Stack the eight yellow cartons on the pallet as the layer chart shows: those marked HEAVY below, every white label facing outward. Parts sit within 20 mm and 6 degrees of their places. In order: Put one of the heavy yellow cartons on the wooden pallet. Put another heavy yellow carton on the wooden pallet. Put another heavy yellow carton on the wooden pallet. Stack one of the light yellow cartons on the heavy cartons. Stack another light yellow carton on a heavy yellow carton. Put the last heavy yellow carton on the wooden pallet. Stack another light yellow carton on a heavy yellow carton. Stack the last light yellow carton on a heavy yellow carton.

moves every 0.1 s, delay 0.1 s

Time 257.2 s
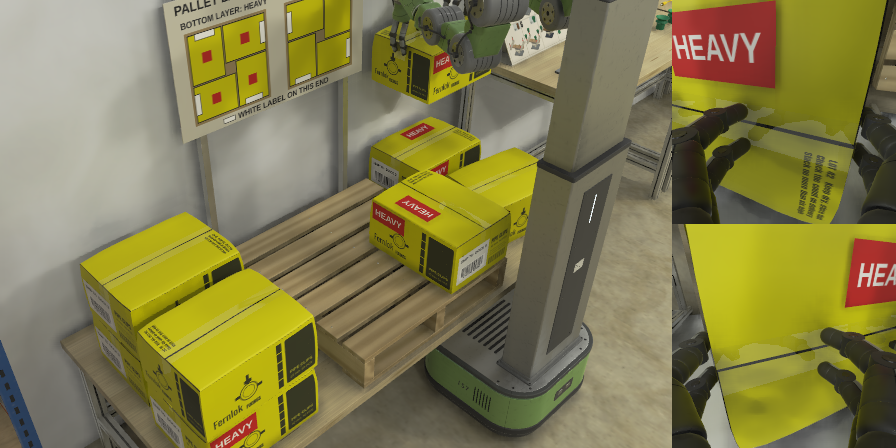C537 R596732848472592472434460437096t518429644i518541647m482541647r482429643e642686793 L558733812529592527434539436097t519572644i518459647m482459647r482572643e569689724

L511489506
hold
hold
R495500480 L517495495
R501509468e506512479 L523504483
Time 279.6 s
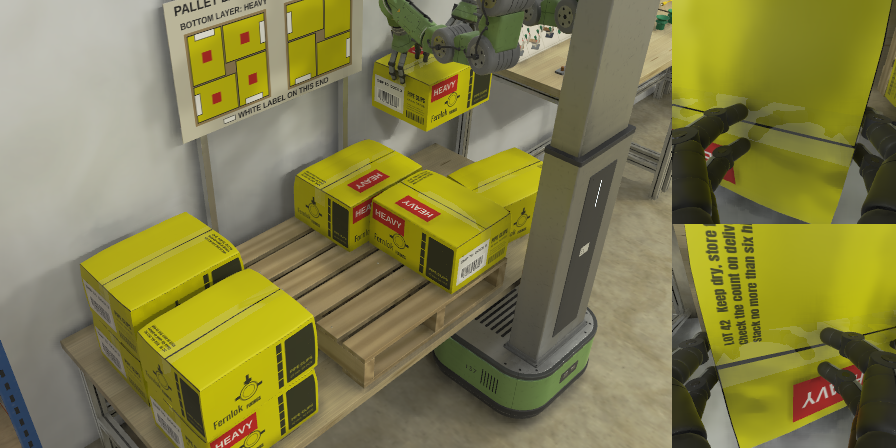C537 R597757848472592472433460437095t518430644i518541647m482541647r482429643e651704796 L559758813530592526433540437097t519573644i518459647m482459647r482572642e578704728

hold
hold
B496503501
B489509502
B481515504
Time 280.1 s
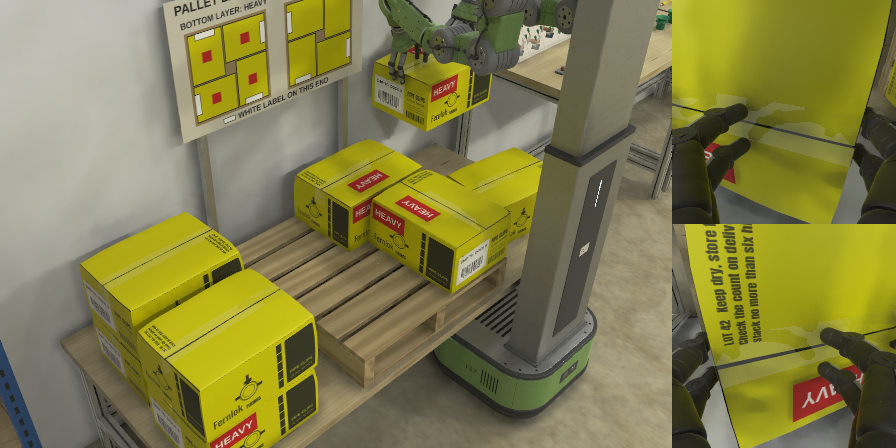C537 R597757848472592472433460437095t518430644i518541647m482541647r482429643e651704794 L559758812530592526433539437097t519573644i518459647m482459647r482572642e578704726

B474520506
B467526507
B460531508
B455535509
B450538511
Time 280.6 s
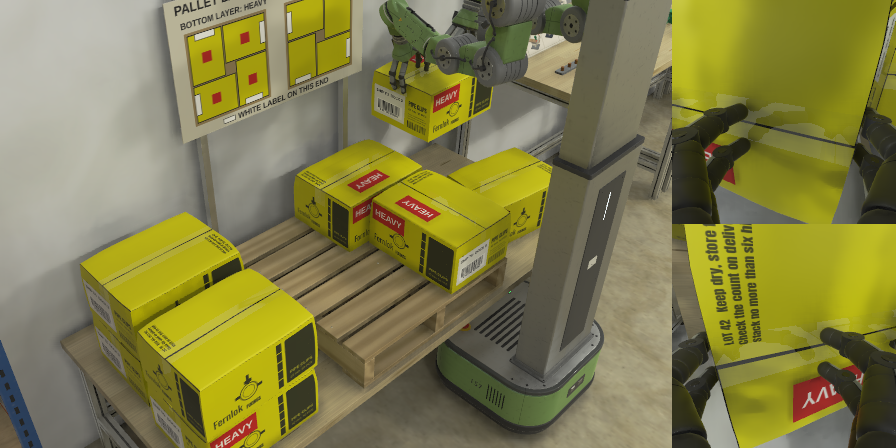C537 R595757825472592472435460435095t518429644i518541647m482541647r482429643e651704771 L558758789529592527435540435097t519573644i518459647m482459647r482572642e580704701

B447541512
B444542512
B443544512
B442545512
B442545513
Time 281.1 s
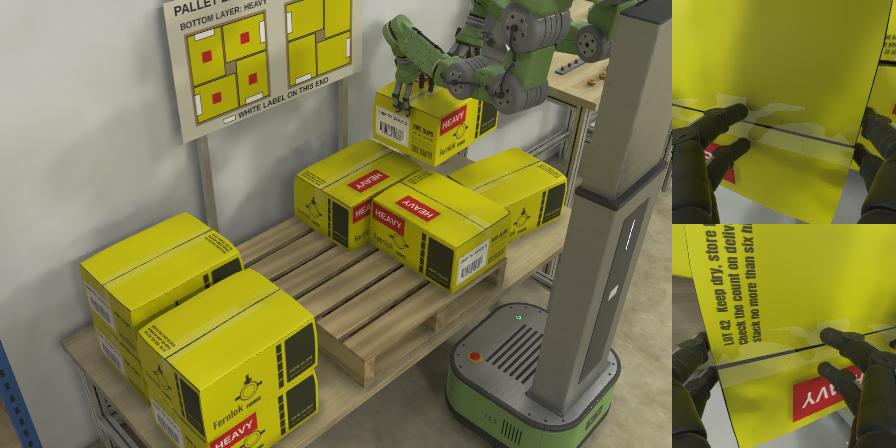C537 R594757788473592470438460433095t518429644i518541647m482541647r482429643e652704735 L559758750528592528438539433097t519573644i518459647m482459647r482572642e584704662

B444543512
B447541511
B450538510
B454534510
B460531509
